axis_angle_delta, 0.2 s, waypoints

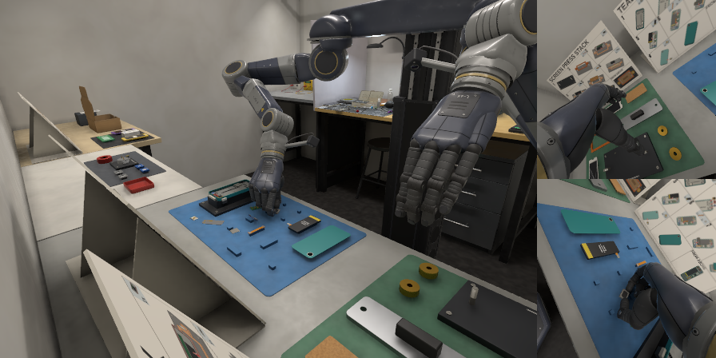R 387 -123 -2, 0 0 -100, 84 55 0, 6, tips 18 31 107, 18 61 108, 6 44 68, -10 41 61, -21 40 55. L 430 268 193, 0 0 -100, -100 0 0, 96, tips 15 12 123, 21 -106 124, 4 -106 125, -13 -107 122, -28 -104 102. Base. Camera 836 436 386, -57 -73 -38, -77 63 -5

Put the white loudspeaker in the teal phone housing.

right position: 0.0 0.0 0.5; gripper: 0.2; thumb: 0.1 0.2 -0.1; index: 0.1 -0.3 -0.1; middle: 0.0 0.0 0.1; ring: 0.0 0.0 0.0; little: 0.0 0.0 0.0
left position: 0.0 0.0 0.0; rotation: 0.08 -1.00 0.03 0.1
base: 0.0 0.0 0.0
